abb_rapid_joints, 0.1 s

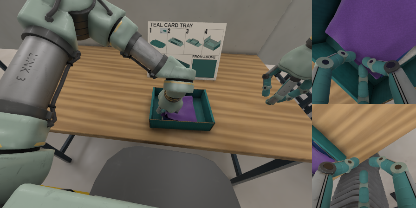R joints 127 56 -105 112 -107 120 -12, 414 -299 1009, 0 0 -100, -91 -42 0, 22, tips 0 -19 146, 17 9 147, -16 9 147. L joints 117 6 -120 116 -117 79 -23, 450 16 848, 33 11 -94, -28 -94 -21, 12, tips 0 5 145, 23 -13 147, -9 -7 145. Torso joints 245. Base. Head 9 49. Camera 103 10 1277, 65 10 -75, 15 -99 0
T_ROB_R: MoveAbsJ [126.7,56.1,-105.2,111.5,-106.9,120.3,-11.7], vmax, fine, tool0;
T_ROB_R: g_MoveTo 21.6;
T_ROB_R: Set_thumb [0.0,-18.7,146.4];
T_ROB_R: Set_index [16.5,9.5,146.6];
T_ROB_R: Set_middle [-16.3,9.2,146.5];
T_ROB_L: MoveAbsJ [116.5,5.8,-119.6,116.0,-116.6,79.3,-23.2], vmax, fine, tool0;
T_ROB_L: g_MoveTo 12.4;
T_ROB_L: Set_thumb [0.0,5.0,144.7];
T_ROB_L: Set_index [22.6,-13.2,146.9];
T_ROB_L: Set_middle [-9.0,-7.3,144.6];
Set_torso [244.6];
Set_base [0.0,0.0,0.0];
Set_head [8.6,48.7];

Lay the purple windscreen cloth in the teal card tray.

T_ROB_R: g_MoveTo 21.8;
T_ROB_R: Set_thumb [0.0,-18.7,146.3];
T_ROB_R: Set_index [16.7,9.4,146.5];
T_ROB_R: Set_middle [-16.5,9.2,146.5];
T_ROB_L: MoveAbsJ [116.9,6.2,-120.7,115.7,-116.3,78.6,-27.2], vmax, fine, tool0;
T_ROB_L: g_MoveTo 0.0;
T_ROB_L: Set_thumb [0.0,-2.5,140.5];
T_ROB_L: Set_index [22.6,-13.3,146.8];
T_ROB_L: Set_middle [-0.6,-0.3,139.9];
Set_base [-0.1,0.0,0.0];
Set_head [8.7,48.7];
